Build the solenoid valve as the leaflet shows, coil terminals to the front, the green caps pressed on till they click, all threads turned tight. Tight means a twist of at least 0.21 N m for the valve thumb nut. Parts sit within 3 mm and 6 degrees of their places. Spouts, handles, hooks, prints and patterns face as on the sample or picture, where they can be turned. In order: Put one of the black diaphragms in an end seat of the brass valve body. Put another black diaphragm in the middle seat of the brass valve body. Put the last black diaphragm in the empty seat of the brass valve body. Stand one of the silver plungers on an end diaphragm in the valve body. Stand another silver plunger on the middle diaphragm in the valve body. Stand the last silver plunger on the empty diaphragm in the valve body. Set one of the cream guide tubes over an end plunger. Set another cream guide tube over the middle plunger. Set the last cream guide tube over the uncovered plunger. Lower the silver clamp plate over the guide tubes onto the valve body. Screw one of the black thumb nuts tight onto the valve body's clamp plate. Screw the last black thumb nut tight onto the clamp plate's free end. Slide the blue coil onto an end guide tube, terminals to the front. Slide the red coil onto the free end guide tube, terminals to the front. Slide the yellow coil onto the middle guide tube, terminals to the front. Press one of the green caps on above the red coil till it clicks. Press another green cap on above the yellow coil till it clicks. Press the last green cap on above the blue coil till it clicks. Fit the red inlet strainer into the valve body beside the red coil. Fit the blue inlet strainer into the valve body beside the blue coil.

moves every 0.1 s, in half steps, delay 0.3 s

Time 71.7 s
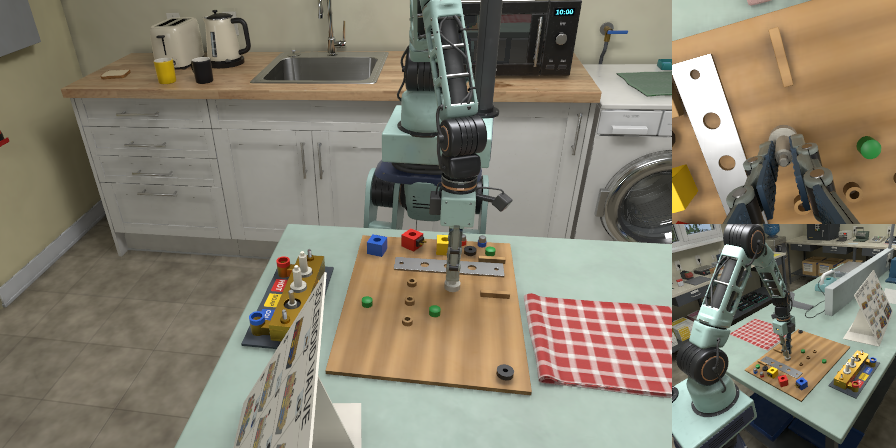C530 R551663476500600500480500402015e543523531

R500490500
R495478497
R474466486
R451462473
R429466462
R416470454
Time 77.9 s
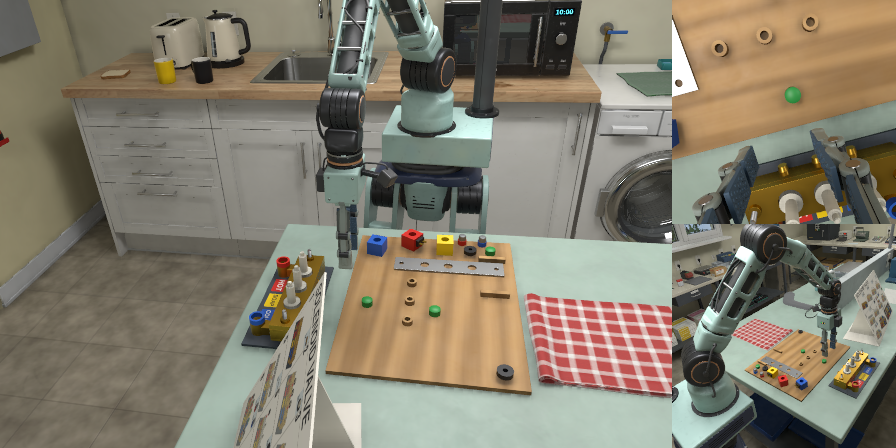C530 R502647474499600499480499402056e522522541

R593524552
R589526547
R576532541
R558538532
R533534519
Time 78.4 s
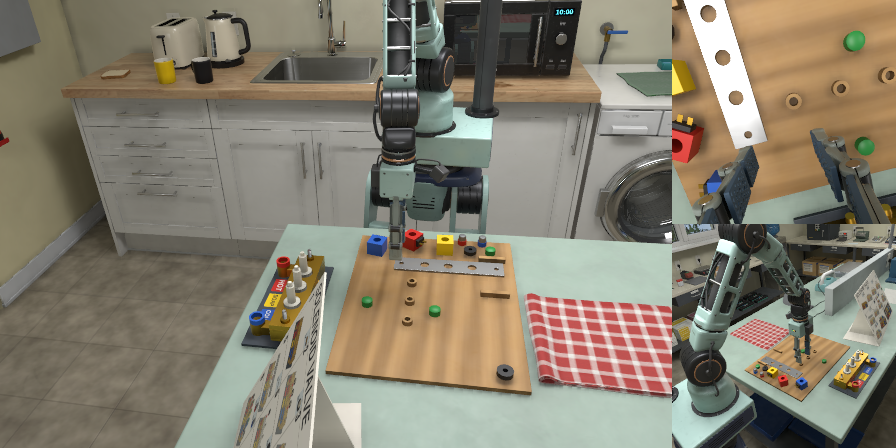C530 R527653488499600499480499402056e533515546

R515526507
R503514502
hold
R500500500
hold
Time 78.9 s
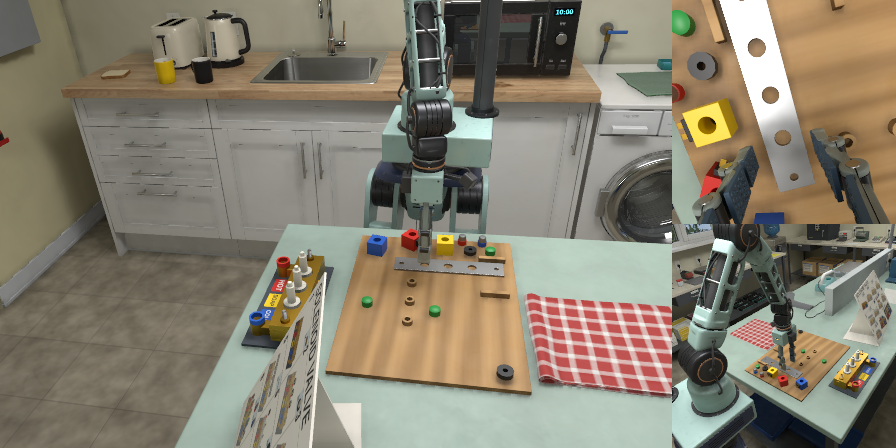C530 R541661495500600500480500402056e539516542

hold
R500508500
R500516500
R500524500e505512477
R500528500e504514474
R499524497e501514479
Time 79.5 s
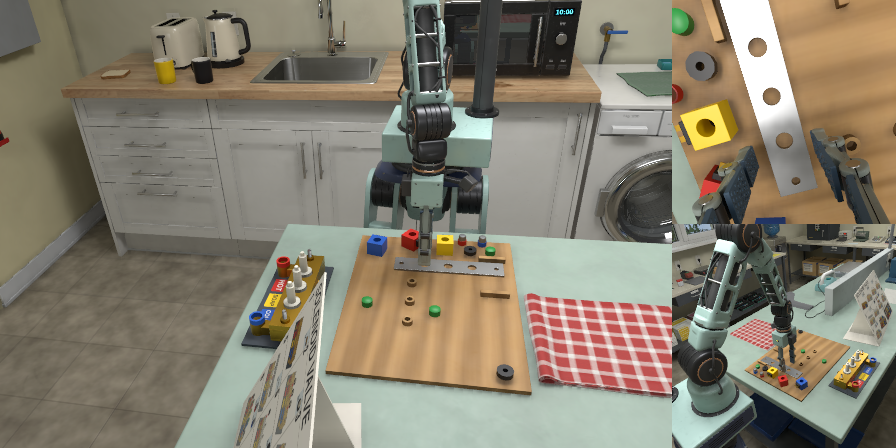C530 R541663495500600500480500402056e538517541

R498516499
R500508500
hold
hold
hold
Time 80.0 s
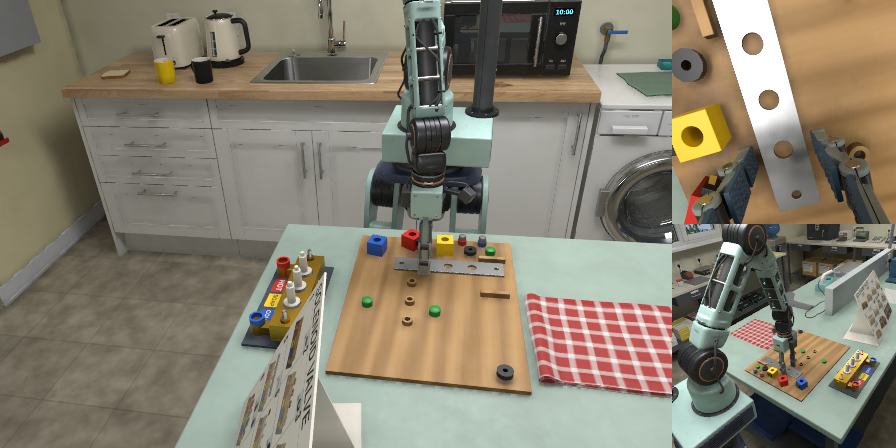C530 R541669495500600500480500402056e539520536

R500500500500500500460
R500500500500500500460
R500500500500500500460
R500500500500500500460
R500500500500500500490
R500500500500500500490
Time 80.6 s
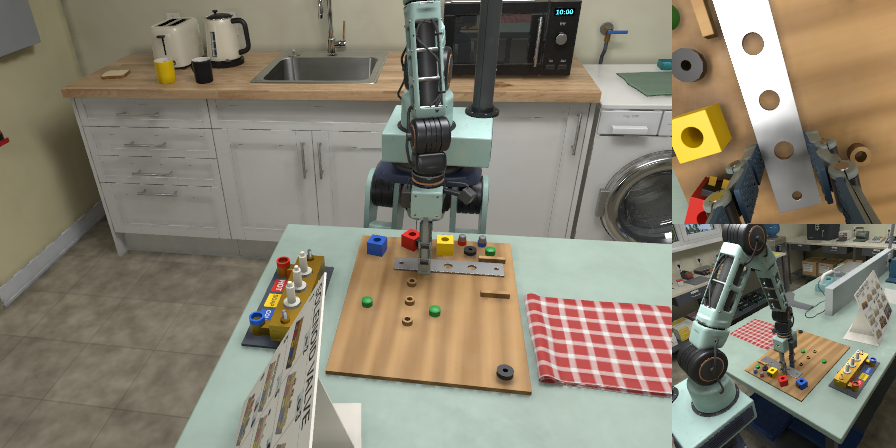C530 R541669495500600500480500402044e539520536

R500500500500500500490
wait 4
R500488500
R498474499
R492452497500506500500
R481438497501514498500
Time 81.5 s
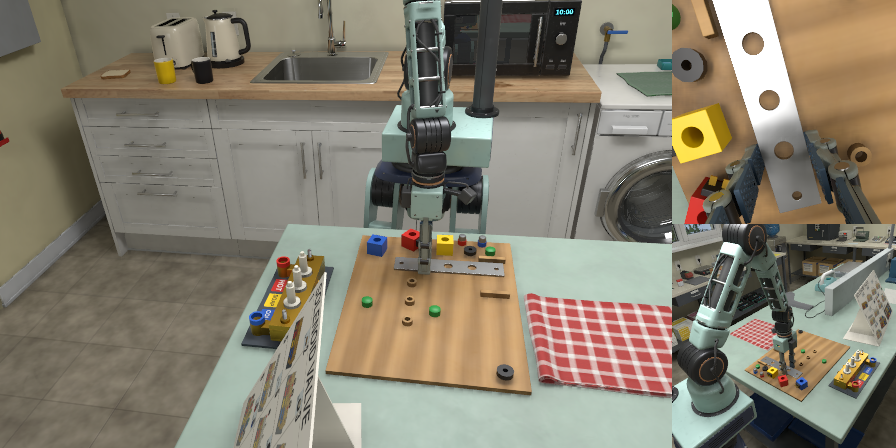C530 R541669495500600500481500402044e539520536

R462442493499526497500
R444456488498538499500
R427468484500552500500
R415470481501560498500
R406470480499566497500
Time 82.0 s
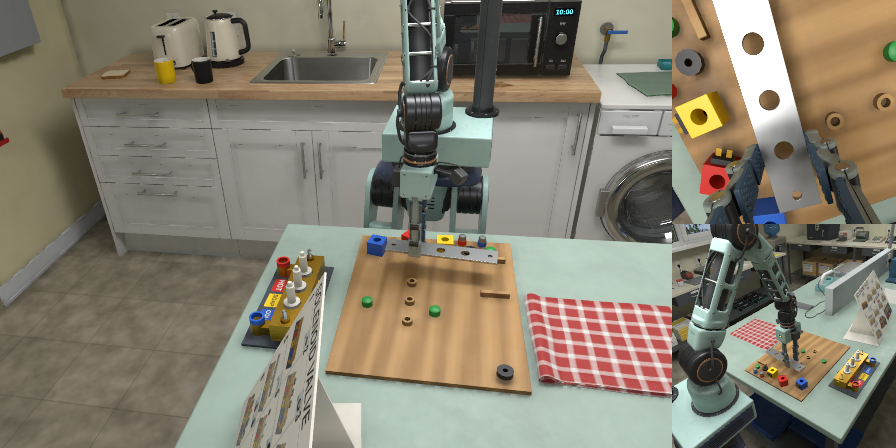C530 R534656494500600500466500406044e538514545

R400468479498570499500
R398468478499572502500
R396468477499572502500
R401468477498570499500
R404468479498568499500
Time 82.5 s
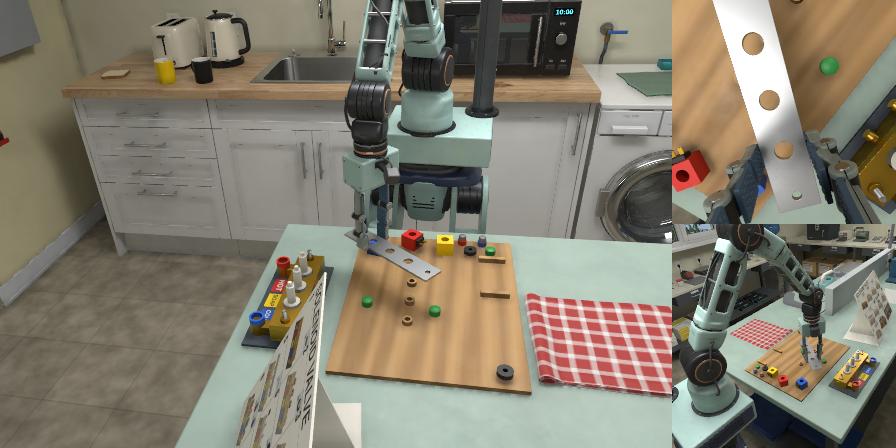C530 R510648489500600501418501442044e533515547

R418474484497558501500
R430480484497548501500
R445494489499538502500
R460508491499528502500
R477518495497516501500
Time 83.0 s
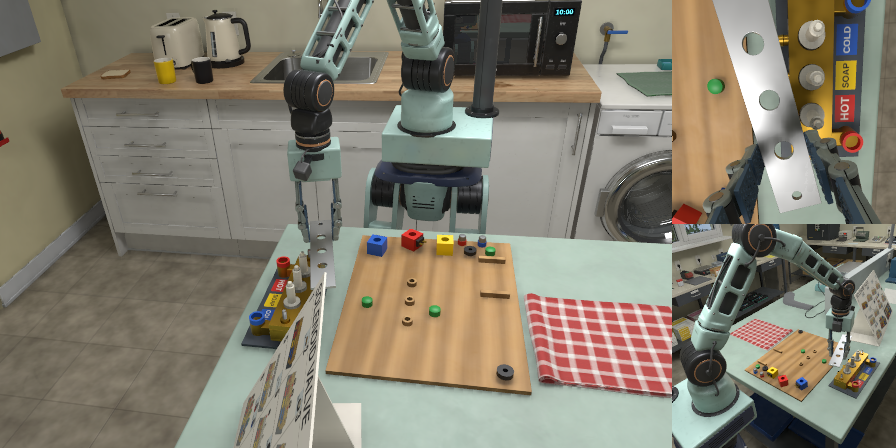C530 R486641483500600501400500496044e527519542

R489520498497508501500
hold
R500502500
hold
hold
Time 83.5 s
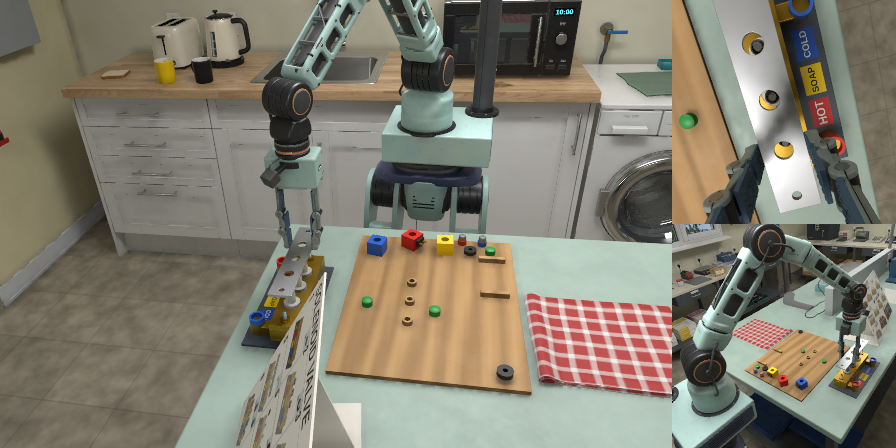C530 R477644482500600500402500520044e523524538

R500504500
R499510502498498499500
R499512502
R499512502
R500514500499500502500
R500518500
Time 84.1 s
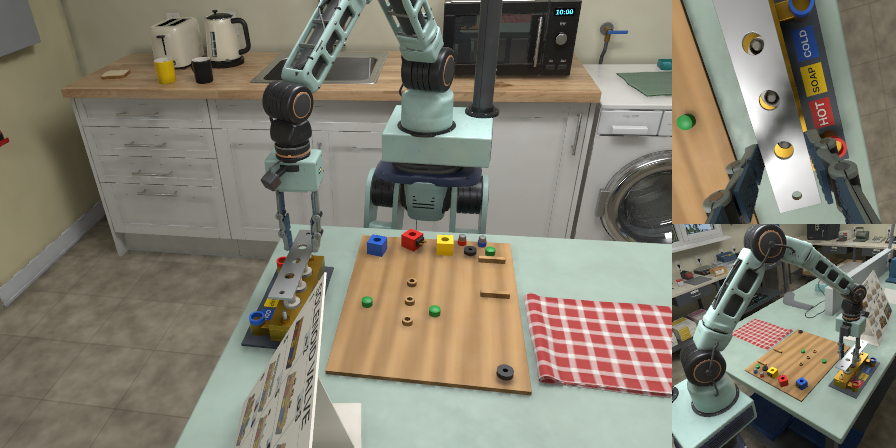C530 R477646482500600500402500519044e522524538

R500524500
R500530500
R500530500
R500524500
R500518500
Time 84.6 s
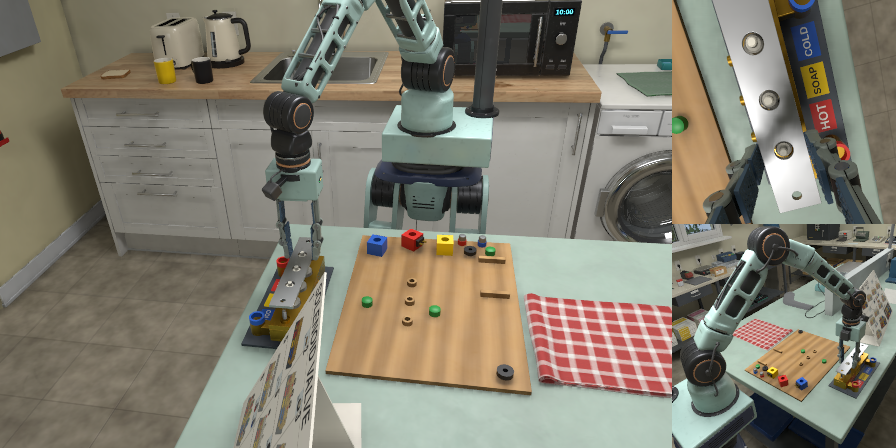C530 R476651482500600500402500519044e521526536

R500512500
R500510500
R500508500
R500504500
hold
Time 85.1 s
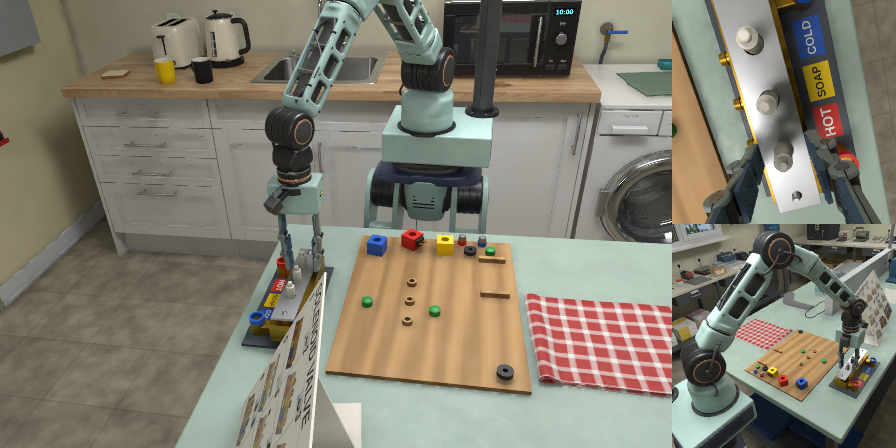C530 R476657482500600500402500519044e519529533

hold
R500504500500500500510
R500504500500500500508
hold
hold
R502494501
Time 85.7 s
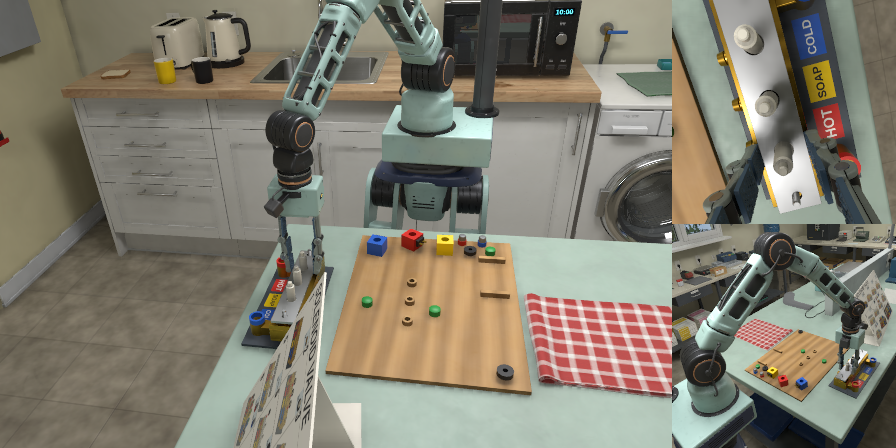C530 R476659482500600500402500519044e519530533

R502484501
R504466498
R506444494500498500500
R520434484500498500488
R537444471500496500500
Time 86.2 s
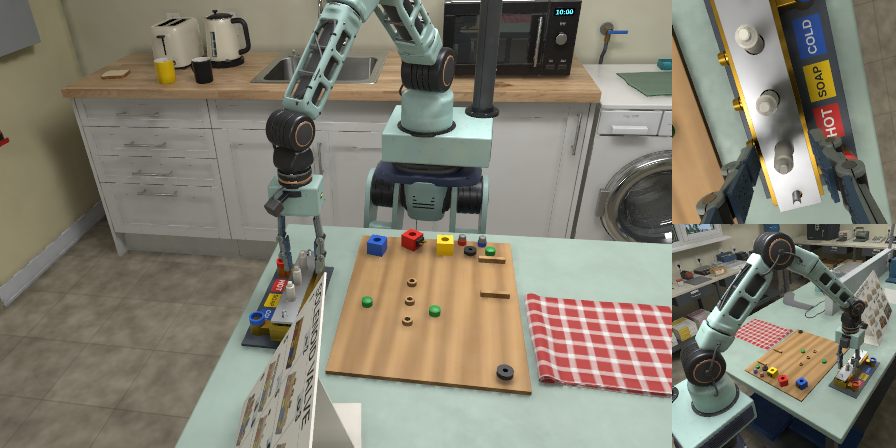C530 R477658482500600500402500519052e519529533

R559466452500492500500
R577490438501490498500
R591506428501490498500
R596512424500490500500
R600512421500488500500
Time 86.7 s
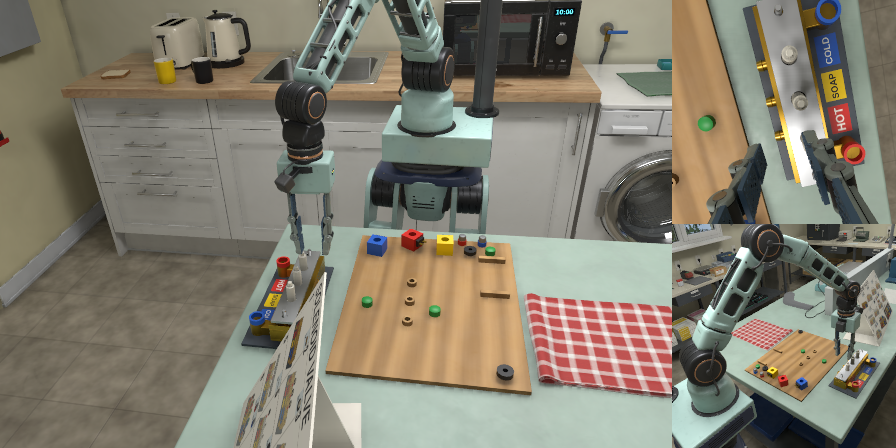C530 R484644476500600500401500516040e526524536

R599514423500488500500
R597516422498488499500
R597514422498488499500
R599514423498488499500
R597514422500490500500
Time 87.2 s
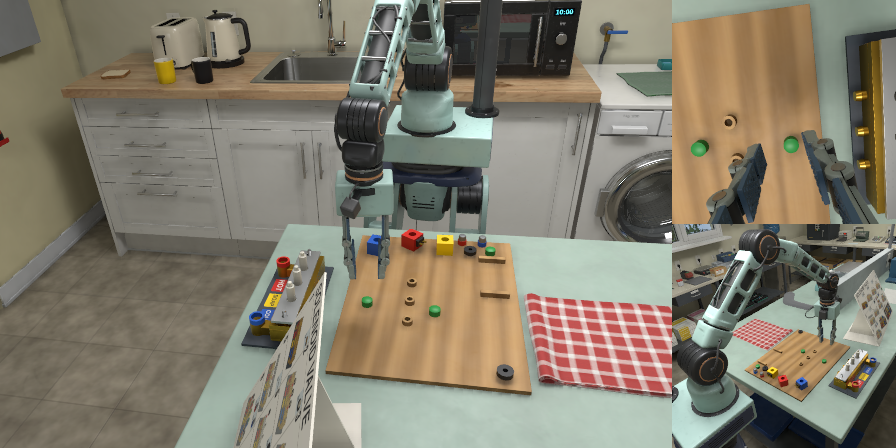C530 R510647455500600501400500505040e536530526

R597514422500490500500
R598514420498488499500
R596516424497488501500
R592518426497490501500
R584526435498490499500
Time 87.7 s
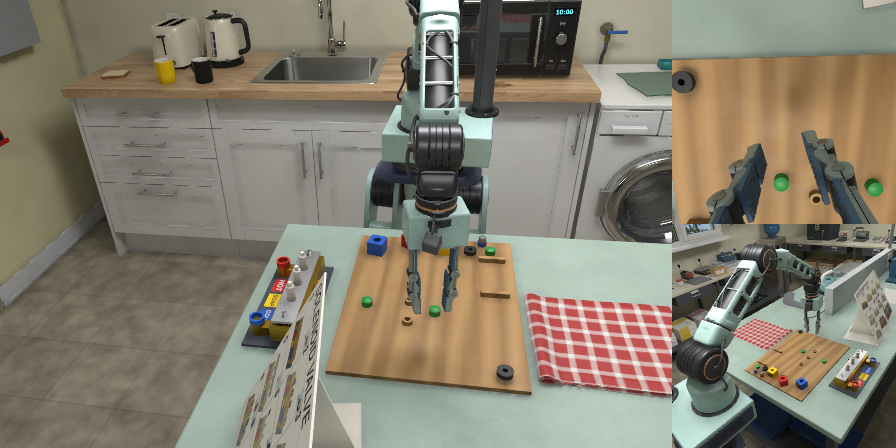C530 R534650436500600501400500496040e546543513

R563534450498492499500
R538536467
R517530485498498499500
R504520493
hold
